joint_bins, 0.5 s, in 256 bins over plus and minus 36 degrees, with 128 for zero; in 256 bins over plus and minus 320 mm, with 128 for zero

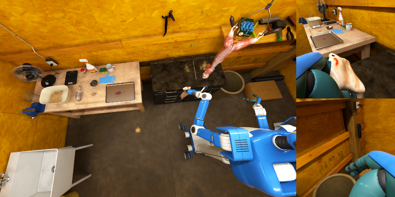R joints -29 8 -1 126 -24 -47 102, 434 -342 1048, 74 19 -65, 25 -97 0, 96, tips 15 -12 123, 21 106 124, 4 106 125. L joints 10 15 -14 110 -25 -90 105, 584 275 1099, 58 -9 -81, -16 -99 0, 0, tips 16 -40 124, 22 -50 126, 4 -45 124. Torso joints 857. Base. Camera 177 688 2231, 31 3 -95, -11 -99 -6

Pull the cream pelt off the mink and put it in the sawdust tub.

128 128 128 128 128 128 128 255 128 128 128 128 128 128 128 128 128 145 133 152 155 139 112 111 0 128 128 128 128 128 128 128 128 128 128 128 128 128
